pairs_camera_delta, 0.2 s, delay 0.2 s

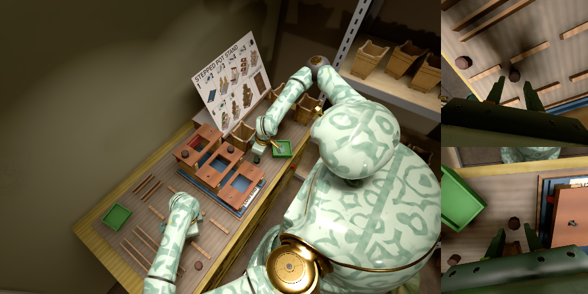R 168 37 1034, -1 56 83, -49 72 -49, 40. L -102 297 859, 3 57 82, -24 -79 56, 40. Base. Camera 1739, -3 -57 -82

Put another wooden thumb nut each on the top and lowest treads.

R: position x=+0 y=+18 z=+29 rotation rx=+0.5 ry=-0.3 rz=+0.2 | L: position x=+3 y=+20 z=+29 rotation rx=+0.0 ry=+0.4 rz=-0.3 | base forward=+0 left=+0 turn_left=+0.0
